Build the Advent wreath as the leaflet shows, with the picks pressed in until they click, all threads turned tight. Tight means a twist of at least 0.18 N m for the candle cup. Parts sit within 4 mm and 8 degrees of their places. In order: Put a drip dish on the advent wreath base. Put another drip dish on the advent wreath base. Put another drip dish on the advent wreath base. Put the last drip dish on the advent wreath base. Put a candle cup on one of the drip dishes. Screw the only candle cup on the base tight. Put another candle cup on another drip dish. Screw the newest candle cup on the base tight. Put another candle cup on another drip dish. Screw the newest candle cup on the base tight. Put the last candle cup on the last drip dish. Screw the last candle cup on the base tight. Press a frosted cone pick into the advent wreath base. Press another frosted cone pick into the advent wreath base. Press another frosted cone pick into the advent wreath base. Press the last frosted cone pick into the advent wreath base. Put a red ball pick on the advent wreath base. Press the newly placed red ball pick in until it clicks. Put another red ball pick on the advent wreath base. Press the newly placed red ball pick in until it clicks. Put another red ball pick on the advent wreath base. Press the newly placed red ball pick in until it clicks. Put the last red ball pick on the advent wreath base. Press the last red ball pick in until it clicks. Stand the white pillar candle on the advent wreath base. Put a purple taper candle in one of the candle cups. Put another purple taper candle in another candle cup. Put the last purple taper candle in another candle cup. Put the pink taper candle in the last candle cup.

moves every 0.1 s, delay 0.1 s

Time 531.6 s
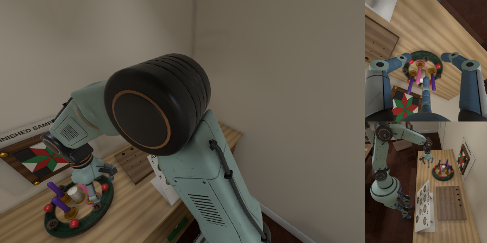C537 R425625317500600500438500422070t500457646i537521646m463522647e495520289

hold
hold
hold
hold
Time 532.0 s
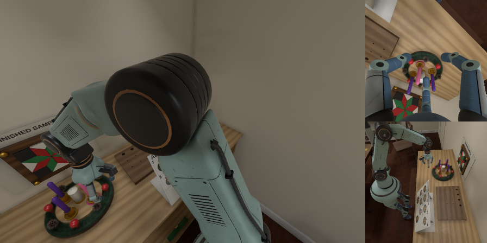C537 R425625317500600500438500422070t500457646i537521646m463522647e496520289

hold
hold
hold
hold
